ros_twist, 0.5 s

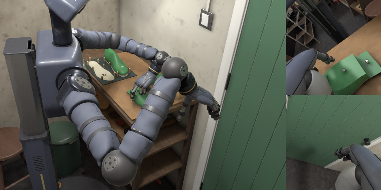R 449 -377 321, 0 0 -100, 100 0 0, 96, tips 15 -12 123, 21 106 124, 4 106 125, -13 107 122, -28 104 102. L 417 152 51, 0 0 -100, 95 32 0, 94, tips 15 7 124, 23 -100 126, 7 -103 125, -10 -40 66, -21 -39 60. Base. Camera 42 -1061 925, 25 78 -57, 96 -27 5

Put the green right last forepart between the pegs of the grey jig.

right_twist: {linear: {x: 0.000, y: 0.000, z: 0.000}, angular: {x: 0.00, y: 0.00, z: 0.00}}
right_gripper: {position: 0.096}
right_thumb: {thumb_x: 0.000, thumb_y: 0.000, thumb_z: 0.000}
right_index: {index_x: 0.000, index_y: 0.000, index_z: 0.000}
right_middle: {middle_x: 0.000, middle_y: 0.000, middle_z: 0.000}
right_ring: {ring_x: 0.000, ring_y: 0.000, ring_z: 0.000}
right_little: {little_x: 0.000, little_y: 0.000, little_z: 0.000}
left_twist: {linear: {x: 0.001, y: 0.001, z: -0.044}, angular: {x: 0.00, y: 0.00, z: 0.00}}
left_gripper: {position: 0.077}
left_thumb: {thumb_x: 0.001, thumb_y: -0.026, thumb_z: 0.002}
left_index: {index_x: -0.001, index_y: 0.005, index_z: 0.003}
left_middle: {middle_x: 0.000, middle_y: 0.014, middle_z: 0.001}
left_ring: {ring_x: 0.000, ring_y: 0.000, ring_z: -0.003}
left_little: {little_x: 0.001, little_y: 0.000, little_z: -0.003}
cmd_vel: {linear: {x: 0.000, y: 0.000}, angular: {z: 0.000}}
